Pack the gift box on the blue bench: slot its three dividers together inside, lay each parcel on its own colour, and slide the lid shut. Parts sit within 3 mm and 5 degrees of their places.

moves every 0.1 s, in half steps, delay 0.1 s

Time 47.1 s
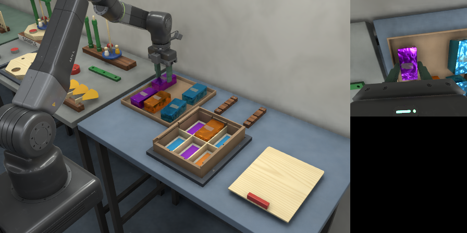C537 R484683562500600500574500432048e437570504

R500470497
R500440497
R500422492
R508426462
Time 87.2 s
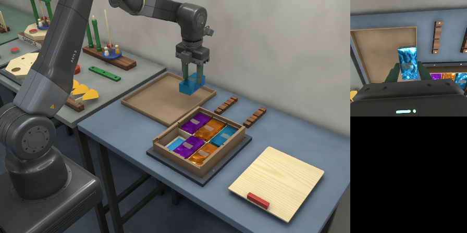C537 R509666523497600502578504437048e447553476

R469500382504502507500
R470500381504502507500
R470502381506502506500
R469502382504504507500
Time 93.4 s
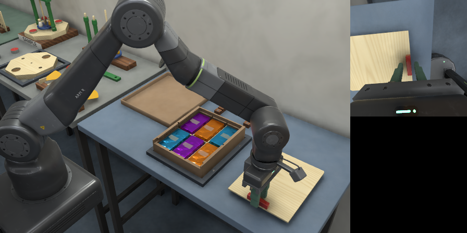C537 R547687406499600500434499425030e481567426

R497498500
R497498500501500499470
hold
hold
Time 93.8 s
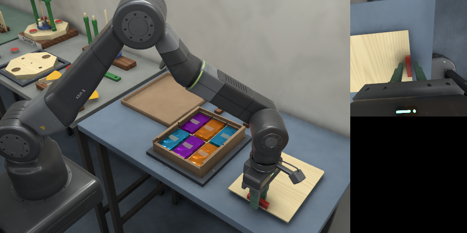C537 R547687406500600500434500425030e481567425

hold
hold
hold
hold
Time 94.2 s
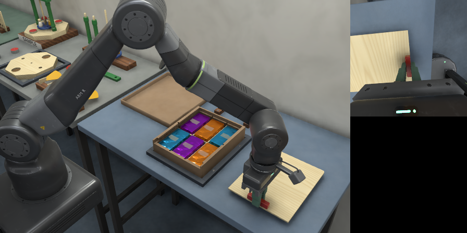C537 R547687406500600500434500425012e481567425

hold
R497484500
R497466500
R497440500
R489424500
R452440499
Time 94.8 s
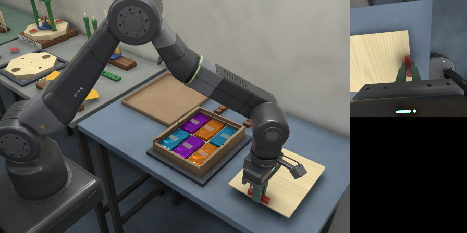C537 R547678406500600500434500425012e475561426

R412470499500500500500
R388488497
R383494497
R380498497500500500500
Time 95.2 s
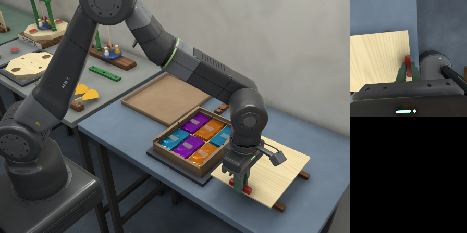C537 R529672406500600500434500425012e461550426

R380498497
R380496497
R381496498
R381498498
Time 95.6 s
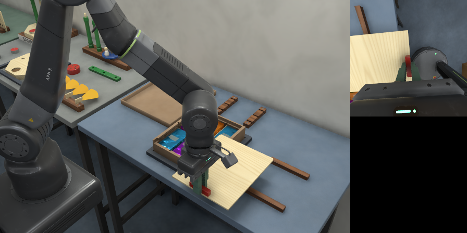C537 R503672405500600500434500425012e446541426

R381498498
R381498498
R381498498
R388498500
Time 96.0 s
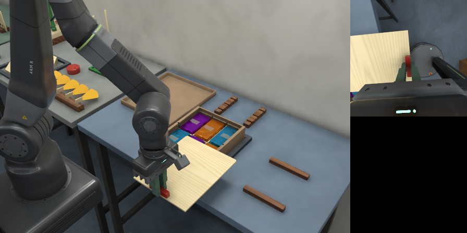C537 R478672405500600500434500425012e430535426

R401500499499500501500
R428508500
R455516499
R480522500
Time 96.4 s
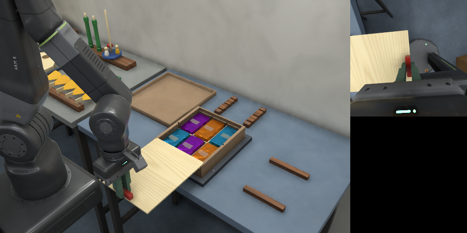C537 R460673404500600499434499425012e422533426

R493524501
hold
R500504503
R500500500501500499500
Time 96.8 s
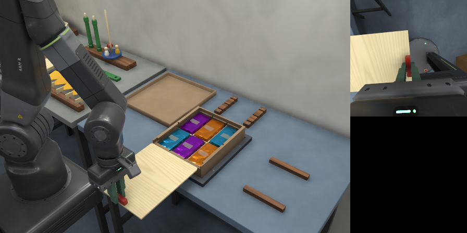C537 R458677404499600499434499425012e427534426

hold
R500498500
hold
R500498503
hold
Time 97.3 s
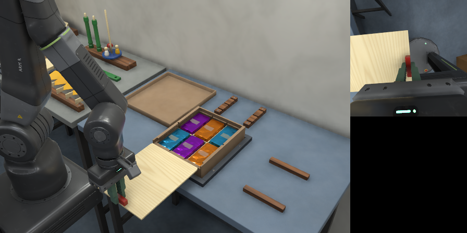C537 R458677404499600499434499425012e427534425

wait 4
R501500501
hold
hold
hold
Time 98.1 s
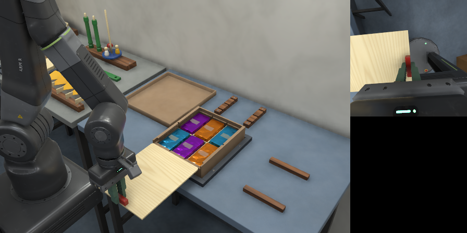C537 R458677404499600499434499425012e427534425

R501498507
R505500514
R507502516
R510504513
R511506514
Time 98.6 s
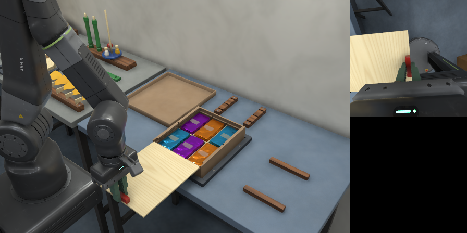C537 R459678407499600499434499425012e429534427

R513504516
R514502520
R517500523
R522500529
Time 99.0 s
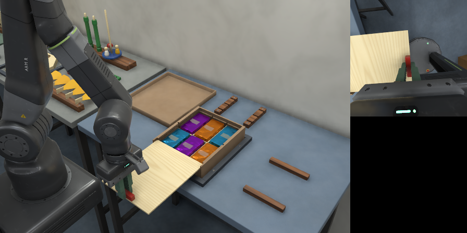C537 R463679410500600500434499425012e431535428

R531498537
R540500547
R546500556501500499500
R549500559
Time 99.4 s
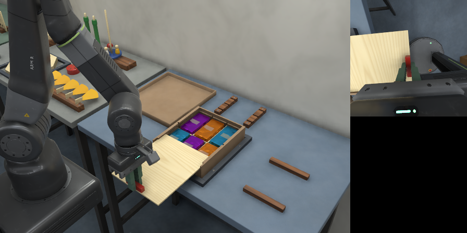C537 R470679419500600500434499425012e435536433

R549500559
R549500559
R550500557501500499500
R550500557
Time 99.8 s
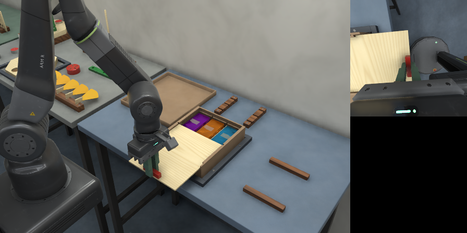C537 R481679431500600500434499425012e440538439

R547498557
R545498554
R540498547
R529498536
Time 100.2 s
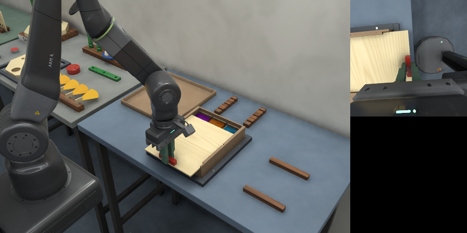C537 R491679443500600500434500425012e444541445

R518498524
R514498517
R510500513
R506500509
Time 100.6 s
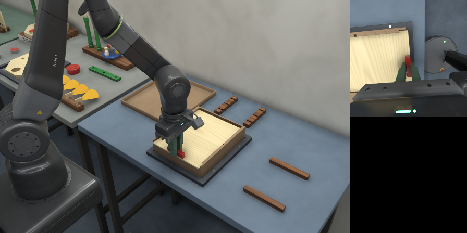C537 R496679448500600500434500425012e446542447

hold
R501498501501500499500
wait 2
R501500501501500499522
hold
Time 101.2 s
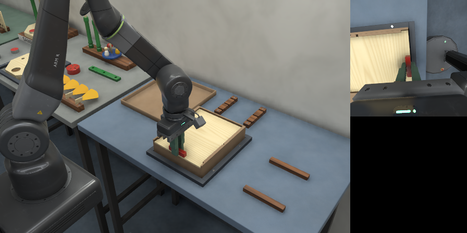C537 R496679448500600500434500425012e446542447

hold
hold
R497498500500500500500
hold
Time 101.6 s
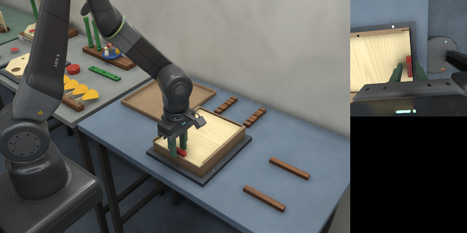C537 R497679449500600500434500425034e446542447

R497492500
R497482500
R497462500
R496442499
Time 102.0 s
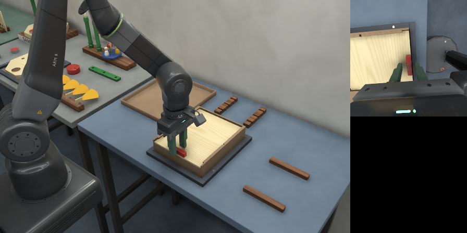C537 R496675449500600500434500425034e443541446

R490426490
R482422479
R474428470
R467436463
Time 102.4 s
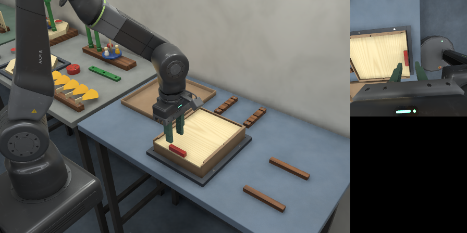C537 R493659445500600500434501425034e428535439

R468450467
R476468476
R487484487
R496492496
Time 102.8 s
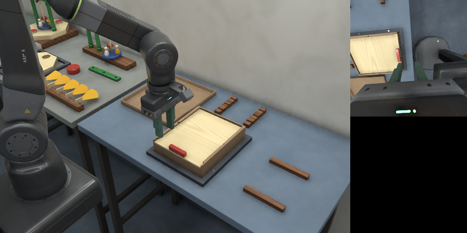C537 R488652439500600500434501425034e418532435

hold
hold
hold
hold
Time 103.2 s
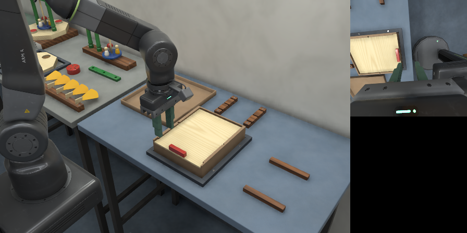C537 R488651439500600500434500425034e418532435

hold
hold
hold
hold
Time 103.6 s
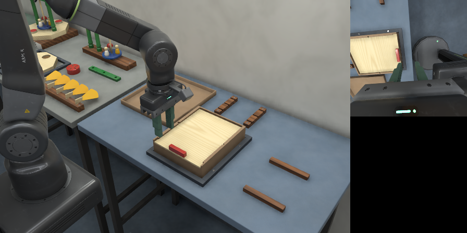C537 R488651439500600500434500425034e418532435

hold
hold
hold
hold
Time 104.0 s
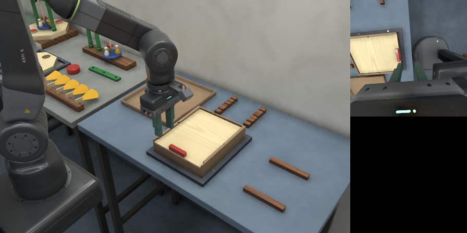C537 R488651439500600500434500425034e418532435

done
